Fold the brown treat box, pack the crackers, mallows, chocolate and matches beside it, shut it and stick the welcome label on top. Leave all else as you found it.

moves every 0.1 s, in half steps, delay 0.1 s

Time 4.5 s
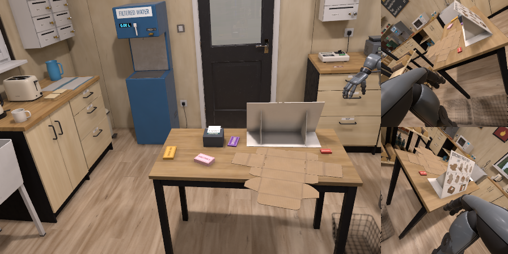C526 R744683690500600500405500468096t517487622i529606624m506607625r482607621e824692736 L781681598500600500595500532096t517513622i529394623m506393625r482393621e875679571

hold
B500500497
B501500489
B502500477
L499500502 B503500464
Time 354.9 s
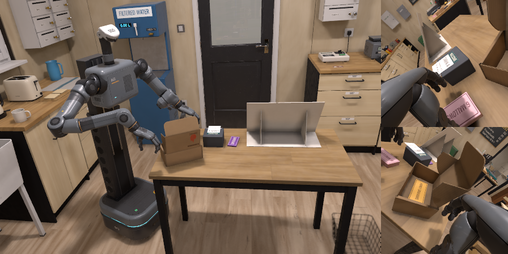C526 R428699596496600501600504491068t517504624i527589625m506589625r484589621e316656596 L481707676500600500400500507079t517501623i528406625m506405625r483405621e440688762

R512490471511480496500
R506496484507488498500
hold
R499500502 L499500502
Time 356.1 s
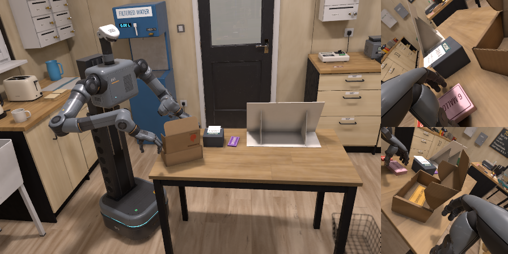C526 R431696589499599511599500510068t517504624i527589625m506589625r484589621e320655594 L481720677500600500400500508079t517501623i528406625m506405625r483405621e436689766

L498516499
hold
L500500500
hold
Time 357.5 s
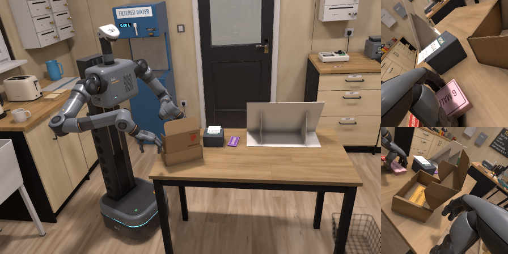C526 R431696589499599511599500510068t517504624i527589625m506589625r484589621e320655594 L481727677500600501400500508061t517491624i527414625m506413625r484414621e435689766

L500402500
L500394500e528488482
L497408495500508500500
L493432484500522500500
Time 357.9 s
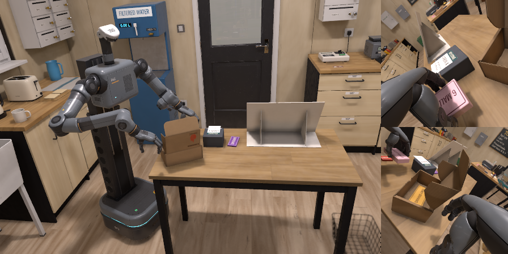C526 R431696589499599511599500510068t517504624i527589625m506589625r484589621e320655594 L481706676500600500400500509061t517491624i527414625m506413625r484414621e439688764

L489458475500530500500
L485484472500534500500
L485496472500536500500
L485500472500536500500
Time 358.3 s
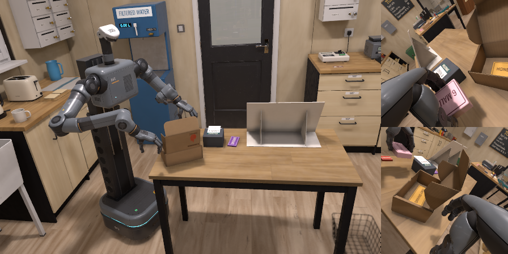C526 R431696589499599511599500510068t517504624i527589625m506589625r484589621e320655594 L479699672500600500404500528061t517491624i527414625m506414625r484414621e443685762

L486500470500536500500
L486500470500536500500
L486500470500536500500
L485500472499534502500
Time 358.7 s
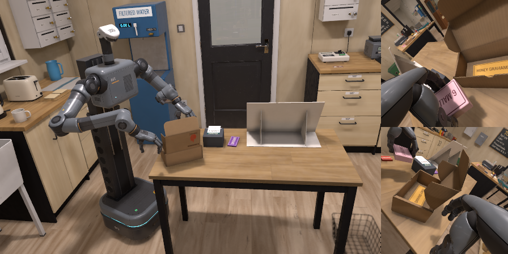C526 R431696589499599511599500510068t517504624i527589625m506589625r484589621e320655594 L475699664500600501418500557061t517491624i527414625m506414625r484414621e445683762

L485498472499536502500e517486501
L486498470500536500500
L486500470500536500500
L485500472497536500500
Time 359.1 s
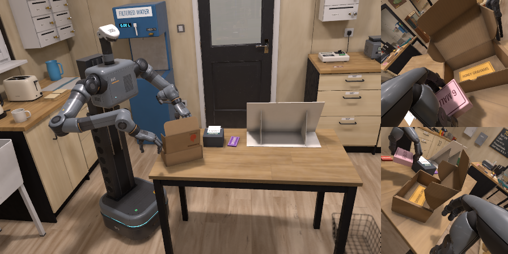C526 R431696589499599511599500510068t517504624i527589625m506589625r484589621e320655594 L472699659500600501433499574061t517491624i527414625m506414625r484414621e449681762

L485498472497534500500
L485498472500534500500
L486498467500536500500
L485500464500536500500
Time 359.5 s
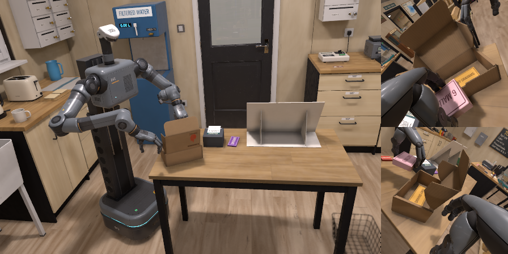C526 R431696589499599511599500510068t517504624i527589625m506589625r484589621e320655594 L469699651500600501459500591061t517491624i527414625m506414625r484414621e452678759

L484502447500526500500
L484506419
L485508409499498502500
L487508422500492500500
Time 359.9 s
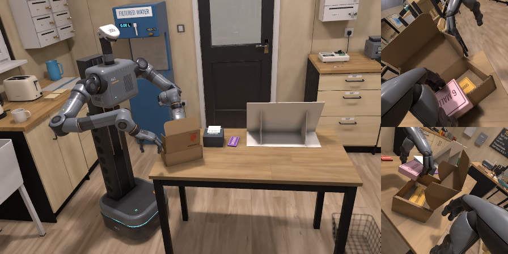C526 R431696589499599511599500510068t517504624i527589625m506589625r484589621e320655594 L466700637500600501473499596061t517491624i527414625m506414625r484414621e455676749

L493504450498492499500
L498500480
hold
hold
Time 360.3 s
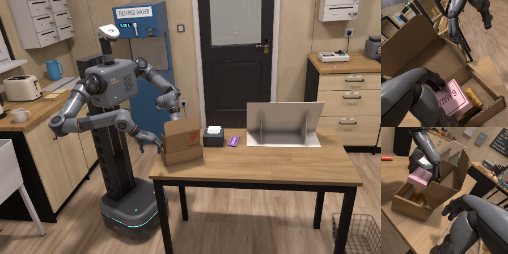C526 R431696589499599511600500510068t517504624i527589625m506589625r484589621e320655594 L464701628500600500469500595061t517491624i527414625m506414625r484414621e454675738

L500500500
L503516490
L509542474
L512566471
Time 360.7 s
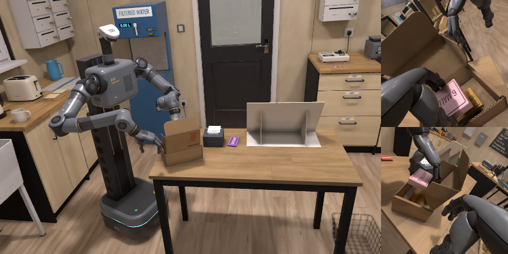C526 R431696589499599511599500510068t517504624i527589625m506589625r484589621e320655594 L465703626500600500469500595061t517491624i527414625m506414625r484414621e454675738

L507586482
L502580494
L500556500
L499528502
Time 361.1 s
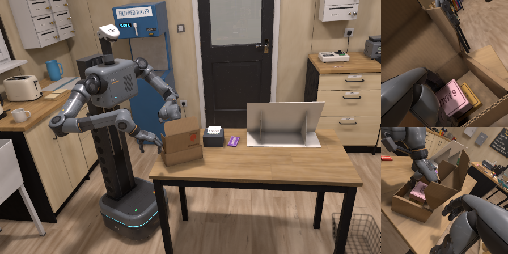C526 R431696589499599511599500510068t517504624i527589625m506589625r484589621e320655594 L466720623500600500469500595061t517491624i527414625m506414625r484414621e450678735

L499512502
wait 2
Lt501493500i500504500m500502500r500501500
Lt500499500i500499500m500500501r500500501
Lt500501500m500499500r500499500
Lt500502500i500498500m500498500r500498500
Lt500502500i500498500m500498499r500498500
Lt500502500i500497500m500497500r500497500
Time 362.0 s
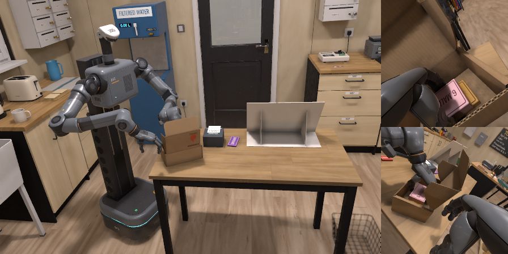C526 R431696589499599511599500510068t517504624i527589625m506589625r484589621e320655594 L466722623500600500469500595066t517494624i527412625m506412625r484412621e449679735

Lt500503500i500497500m500497500r500497500
Lt500504500i500498500
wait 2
L500498503
L499496504
L499478504
